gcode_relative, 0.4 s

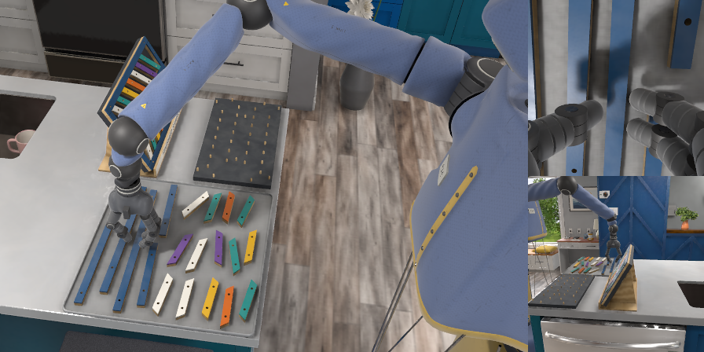R 862 -105 968, -1 -1 -100, -100 -4 1, 22, tips 0 -23 176, 15 21 178, -15 21 178. Base. Camera 483 885 2149, 4 -74 -67, -99 -11 6

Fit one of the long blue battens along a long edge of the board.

G91 G1 X-0.1 Y-0.1 Z-22.6 A0.0 B0.0 C0.0 S22.8
